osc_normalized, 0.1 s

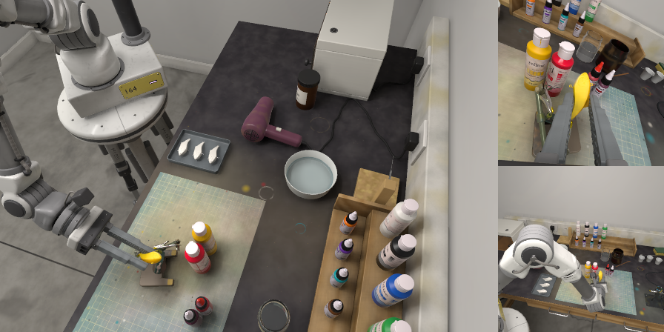R 592 -39 108, 68 58 -46, 73 -61 30, 20. Camera 862 87 735, -49 21 -84, 45 89 -4

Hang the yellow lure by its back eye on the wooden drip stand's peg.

[-0.001, -0.006, -0.003, 0.056, 0.073, -0.052, 1.00]
